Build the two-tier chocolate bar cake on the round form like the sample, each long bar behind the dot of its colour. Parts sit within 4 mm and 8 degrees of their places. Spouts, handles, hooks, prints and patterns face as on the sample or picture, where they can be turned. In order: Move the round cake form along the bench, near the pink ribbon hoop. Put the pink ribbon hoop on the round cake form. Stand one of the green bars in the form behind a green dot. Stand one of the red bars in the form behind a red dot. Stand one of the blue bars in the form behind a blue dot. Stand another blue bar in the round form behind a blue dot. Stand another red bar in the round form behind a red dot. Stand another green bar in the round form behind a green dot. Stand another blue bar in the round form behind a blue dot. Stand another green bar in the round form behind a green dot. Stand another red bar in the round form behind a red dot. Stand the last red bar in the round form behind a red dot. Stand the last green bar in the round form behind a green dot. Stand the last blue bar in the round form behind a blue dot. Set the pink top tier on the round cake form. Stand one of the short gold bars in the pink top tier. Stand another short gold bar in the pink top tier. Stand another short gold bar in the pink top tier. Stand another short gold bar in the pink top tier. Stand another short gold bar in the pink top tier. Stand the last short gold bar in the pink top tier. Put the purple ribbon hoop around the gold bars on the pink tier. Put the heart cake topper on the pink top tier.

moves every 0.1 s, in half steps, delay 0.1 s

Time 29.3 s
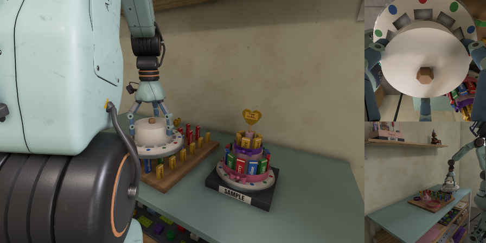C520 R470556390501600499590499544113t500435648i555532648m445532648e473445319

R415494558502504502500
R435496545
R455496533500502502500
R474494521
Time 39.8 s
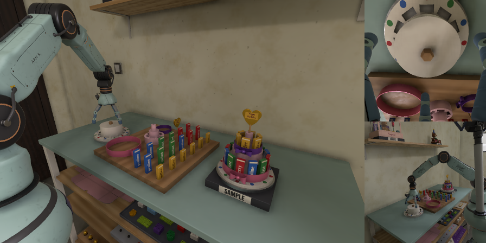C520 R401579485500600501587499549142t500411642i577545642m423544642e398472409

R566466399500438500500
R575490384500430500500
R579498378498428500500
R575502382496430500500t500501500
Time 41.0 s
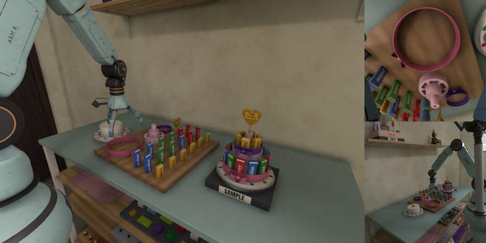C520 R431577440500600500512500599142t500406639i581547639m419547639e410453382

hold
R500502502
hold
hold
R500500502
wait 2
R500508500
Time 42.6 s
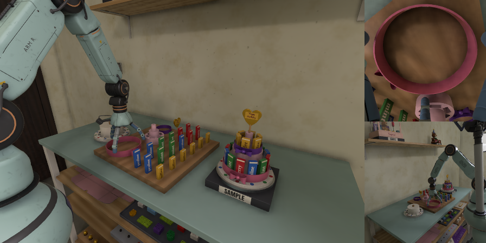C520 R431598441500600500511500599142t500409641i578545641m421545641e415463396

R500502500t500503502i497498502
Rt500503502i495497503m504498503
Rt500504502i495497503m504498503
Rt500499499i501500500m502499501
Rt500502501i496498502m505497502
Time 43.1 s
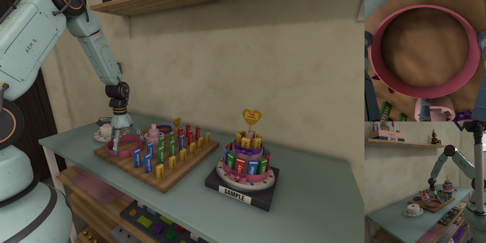C520 R431598441500600500511500599142t500413644i575544644m425543644e415463396

Rt500506502i491494504m509495504
R500496500t500510503i486492505m512493504
R498476500t500509503i488493505m511494504
R496448506500506500500
R483418528500526500500
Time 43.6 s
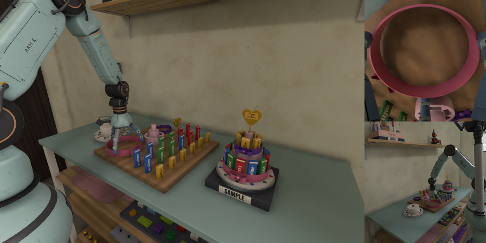C520 R431596441500600500511500599142t500413643i574543644m427542645e414462394

R465404557500548500500
R448434583500572500500
R436470601500590500500
R432494610500594500500
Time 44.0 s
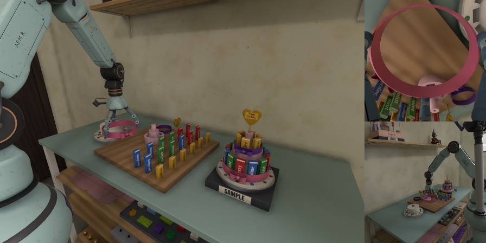C520 R422579455500600500552500585142t500413644i574543644m427542645e406459393

R432500610500596500500
R432502608500596500500
R434504605502594500500
R444504587502578500500
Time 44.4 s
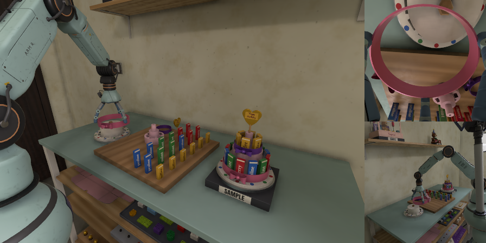C520 R409578476500600499593500538142t500413644i574543644m427542645e402467404

R461502561502554500500
R479500532502530500500t500509503i490492504m509493504
R494500510502510502500
hold
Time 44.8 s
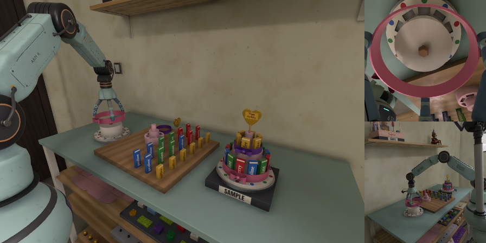C520 R399578490500600499600500494142t500413643i574543644m427542645e397476413

hold
hold
R500508500
R498518498
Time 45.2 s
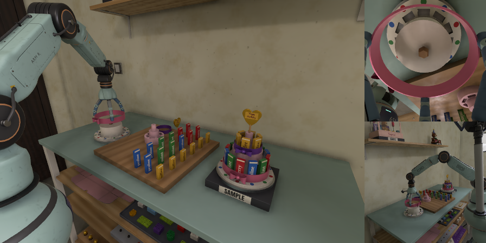C520 R399578490500600500600500494142t500413643i574542644m427542645e397476413

R498546496500500498500
R500570496
R500576498
R500566500
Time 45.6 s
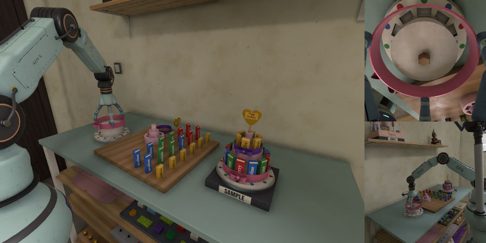C520 R399590489501600500600499494142t500413643i574542644m427542645e397482416

R500546500t501510504i491492504m508494504
R500524500
hold
hold
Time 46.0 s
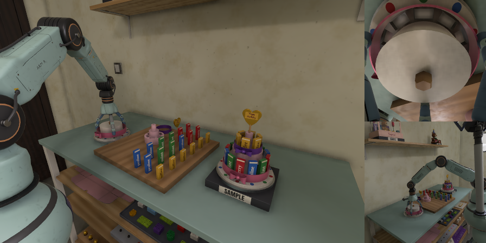C520 R399598489501600500600499494142t500413643i574542644m426542645e397485419

R500502500500502500500t501508503i494494503m506496503
Rt500503501i498498501m502499501
Rt500499499i501501499m499501499
Rt500497498i503501498m497501498
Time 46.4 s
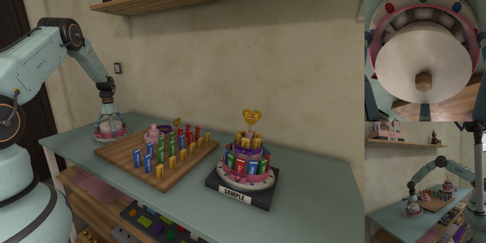C520 R399598489500600500600500493142t500413643i575543644m426542645e397485419

Rt500495497i504502497m496502497
Rt500495497i505503496m495503497
R500500500t500497499i503502499m497502498
Rt500499500i501501500
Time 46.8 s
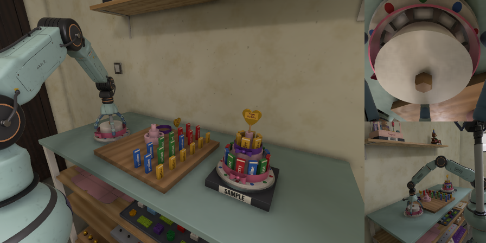C520 R399599489500600500600500493142t500407640i580546640m421545641e397485419

R500496500t500501501
R500478500m500501499
R500452500500498500500t500509505i494497504m505498504
R502412498t500513506i489494506m510495506
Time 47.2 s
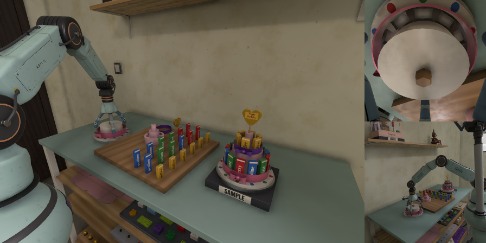C520 R399595489500600500600500493142t500408641i579546641m421545641e397484418

R504386496500498500500t500512505i489494505m510494505
R506412494500494500500t500507502i491494503m511493503
R508452494500492500500t500504501i488493501m511493501
R514482492498490500500t500503500i489494500m510494500
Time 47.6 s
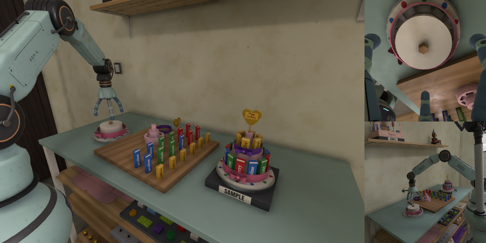C520 R400576488500600501600500497139t500422647i567538647m434538647e397474411

R518496488498486500500t500505500i490495500m510495500
R522500484500482500500t500510500i491495500m510495500
R526500481500478500500t500510500i490494500m510494500
R530500477500474500500t500509500i490494500m510494500
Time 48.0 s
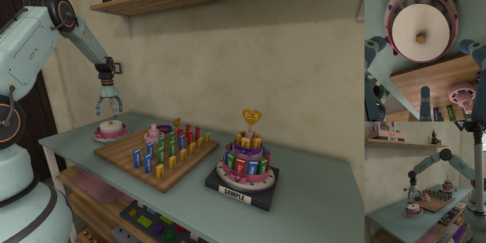C520 R404574485500600500600500509113t500430647i553531647m447531647e399472409

R533500475500472500500t500508500i490494500m510494500
R537500473500470500500t500508500i490494500m510494500
R539500471500468500500t500509500i490494500m510494500
R541500469498466500500t500510500i490494500m510494500
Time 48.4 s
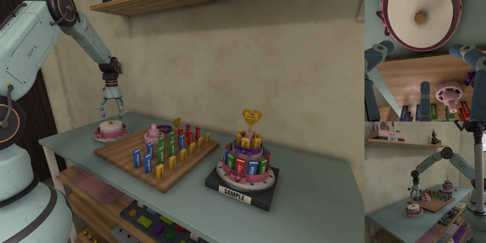C520 R413574479500600501594500534083t500443647i540523647m460523647e403468404

R541500467498464500500t500510500i490494500m511494500
R541500467500464500500t500509500i489494500m511494500
R541500469500464500500t500511500i489494500m511494500
R543500469500464500500t500512500i495497500m505497500
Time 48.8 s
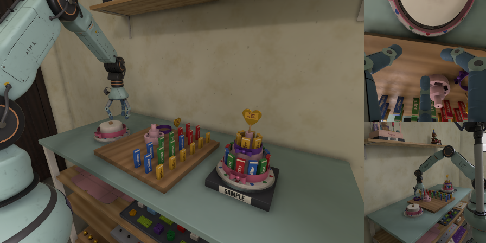C520 R422574472500600500581500558056t500455647i527516647m473516647e407465400

R543500467500464500500t500512500i495497500m505497500
R543500467500464500500t500513500
R543500467498464500500t500504499i498498499m503498499
R541500467498464500500t500504498i493496497m507496497
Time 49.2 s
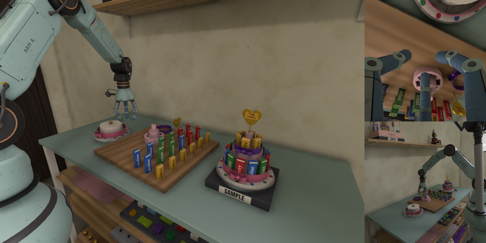C520 R432574465500600500562500578039t500470647i523513647m478513647e411462396

R541500469500464500500t500505500i499499500m501500500
R543500469500464500500t500504499i497499499m502499499
R543500467500464498500t500505499i495497498m505497498
R543500467500464498500t500502501i502501501m498501501
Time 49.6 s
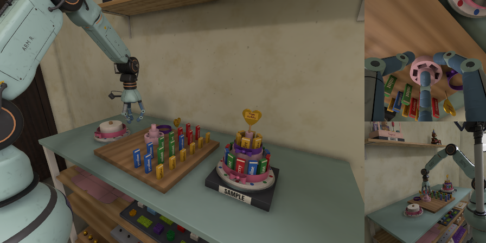C520 R442574458500600500538500592030t500474645i518511645m482511645e415460392

R543500467500464500500t500501500i499499500m501499500
R543500469500464500500t500500501i504502502m496502502
R543500467498464500500
R541500467498464500500
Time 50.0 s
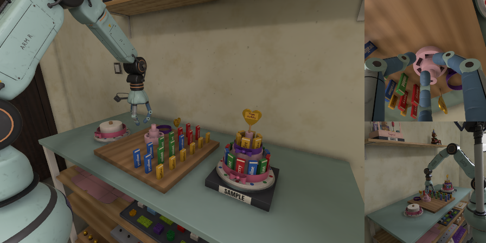C520 R451575451500600500511500599032t500475646i520512646m480512646e419459389

R541500467500464500500
R543500469500464500500
R543500469500464500500
R543500467500464500500
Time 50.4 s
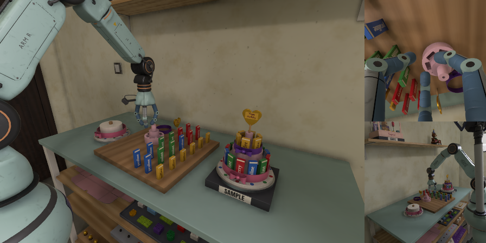C520 R461575443499600500484500599033t500475647i521512647m479512647e423459386

R541500467500464498500
R543500467500462498500
R543500469500464500500
R541500469500464500500
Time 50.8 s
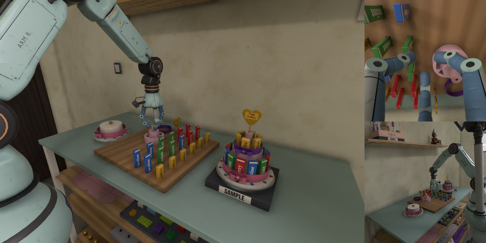C520 R470574436500600501457499590033t500475647i521512647m479512647e427459383

R539500469500464500500
R537500471498468500500
R537500473498470498500
R533500475500472498500
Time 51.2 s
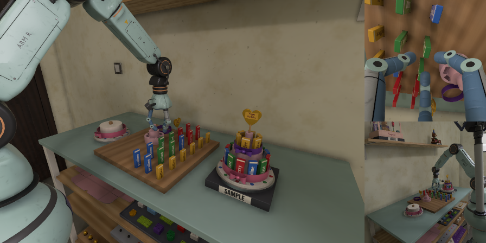C520 R479575430500600500436500577033t500475647i521512647m479512647e430459381

R528500477500476500500
R524500481500480500500
R520500486500484500500
R512500492500490500500
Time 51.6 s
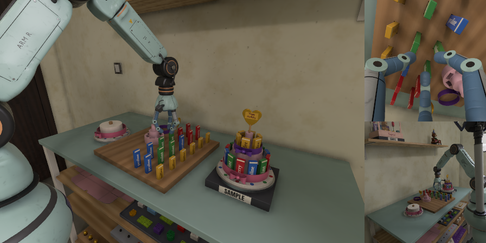C520 R484574426500600500425500566033t500475647i521512647m479512647e432460379

R504500498
hold
hold
R504500496500496500500
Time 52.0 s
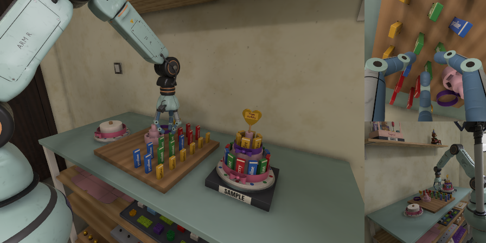C520 R485574425500600500423500564033t500475647i521512647m479512647e433460379

R510500494500492500500
R510502494500494500500
R506502496500496500500
R504508498
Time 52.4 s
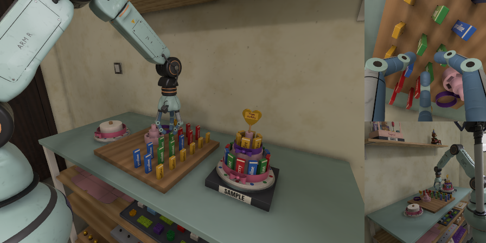C520 R487575424500600500421500561033t500475647i521512647m479512647e434460379

R502514498500498500500
R500514500
R500508500
R500504500
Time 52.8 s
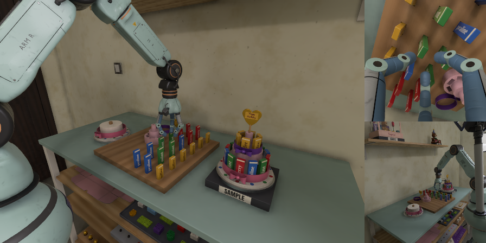C520 R487577424500600500420500560033t500475647i521512647m479512647e435461379

hold
hold
hold
R500508498500498500500
R500518498500496500500t500501500i499500500m501499500
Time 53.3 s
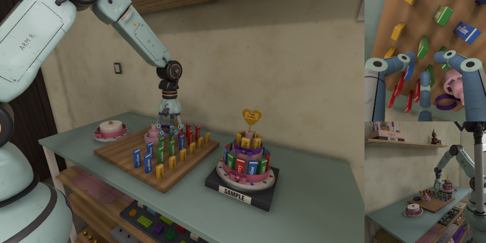C520 R487578424500600500420500560033t500475647i521512647m479512647e435461379

R500532498500496500500t500504499i494497498m506497498
R500542498500494500500t500501500i499500500m501499500
R500538498t500504499i495497498m505497498
R500524500t500504501i497498501m503498501
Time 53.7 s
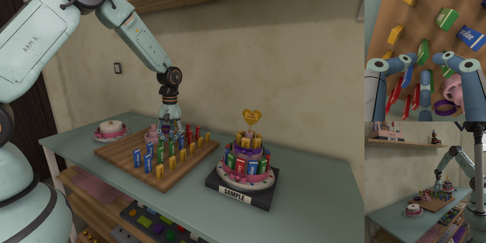C520 R487585424500600500418500557027t500478646i518511646m482510646e438465382

R500510500
Rt500504501i498499501m503499501
Rt500506500i496498500m504498500
R500500500t500506500i495497500m505497500
